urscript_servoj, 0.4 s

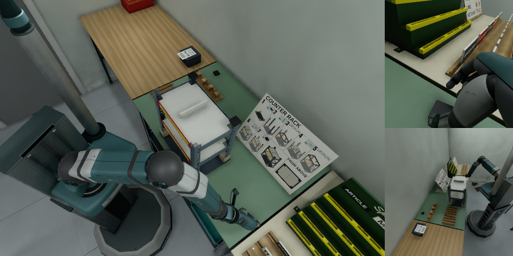R joints -15 60 97 -25 46, 674 205 874, 18 50 -85, 94 -34 0, 33, tips 15 13 124, 15 80 125, 6 44 74. Torso joints 739. Base. Camera 528 -88 1908, -24 49 -84, 90 44 0
servoj([-0.2682, 1.0538, 1.6974, -0.4345, 0.8001])
rq_move(166)
set_thumb([0.015, 0.013, 0.124])
set_index([0.015, 0.080, 0.125])
set_middle([0.006, 0.044, 0.074])
set_torso([0.739])
set_base([0.000, 0.000, 0.0000])

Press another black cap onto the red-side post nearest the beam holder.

servoj([-0.2666, 1.1066, 1.6679, -0.4575, 0.7987])
rq_move(167)
set_middle([0.006, 0.044, 0.075])
set_base([0.000, 0.000, -0.0001])
